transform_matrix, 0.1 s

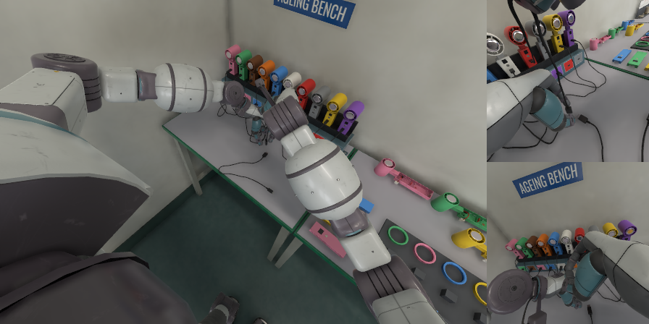R 635 282 250, 23 67 -71, 95 -32 1, 0, tips 24 45 133, 28 61 134, 9 56 79. L 646 277 63, -20 -28 -94, -82 58 0, 11, tips 21 -36 154, 23 -80 155, 8 -54 93. Base. Camera 108 39 742, 48 31 -82, 54 -84 0
right matrix: 0.217 0.949 0.230 0.635 0.672 -0.317 0.669 0.282 0.708 0.009 -0.706 0.250; gripper: 0.000; thumb: 0.024 0.045 0.133; index: 0.028 0.061 0.134; middle: 0.009 0.056 0.079
left matrix: -0.544 -0.815 -0.199 0.646 -0.766 0.579 -0.280 0.277 0.344 0.001 -0.939 0.063; gripper: 0.011; thumb: 0.021 -0.036 0.154; index: 0.023 -0.080 0.155; middle: 0.008 -0.054 0.093
base: 0.000 0.000 0.000

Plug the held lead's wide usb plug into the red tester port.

right matrix: 0.218 0.949 0.230 0.635 0.672 -0.317 0.670 0.282 0.708 0.009 -0.706 0.249; thumb: 0.026 0.055 0.129; index: 0.031 0.052 0.129; middle: 0.009 0.056 0.078
left matrix: -0.543 -0.816 -0.199 0.641 -0.766 0.578 -0.281 0.283 0.344 0.000 -0.939 0.062
